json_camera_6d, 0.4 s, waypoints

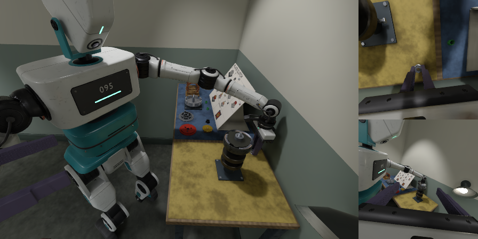R -232 72 306, 76 -33 56, 65 35 -67, 128. L 380 158 839, -2 79 61, 1 -61 79, 21. Base. Camera 649, 1 -79 -61
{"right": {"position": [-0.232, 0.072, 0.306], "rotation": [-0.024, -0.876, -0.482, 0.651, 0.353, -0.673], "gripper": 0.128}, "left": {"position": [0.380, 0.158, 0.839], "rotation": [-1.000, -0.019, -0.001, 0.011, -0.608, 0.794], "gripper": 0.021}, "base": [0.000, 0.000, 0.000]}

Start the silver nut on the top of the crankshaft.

{"right": {"position": [-0.232, 0.072, 0.306], "rotation": [-0.024, -0.876, -0.482, 0.651, 0.353, -0.673], "gripper": 0.128}, "left": {"position": [0.379, 0.141, 0.824], "rotation": [-0.999, 0.019, -0.049, -0.050, -0.608, 0.792], "gripper": 0.000}, "base": [0.000, 0.000, 0.000]}
